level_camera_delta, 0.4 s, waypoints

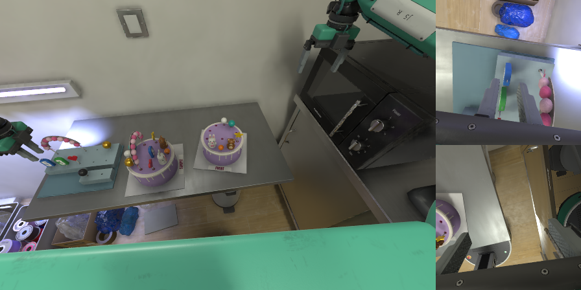R 337 283 547, -1 100 0, 100 1 7, 110. L -684 515 351, 0 100 -1, -13 1 99, 26. Base. Camera 632, 0 79 61, 100 0 0

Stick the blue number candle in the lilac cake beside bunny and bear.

R500500500 L502537498500499501500 B500500500
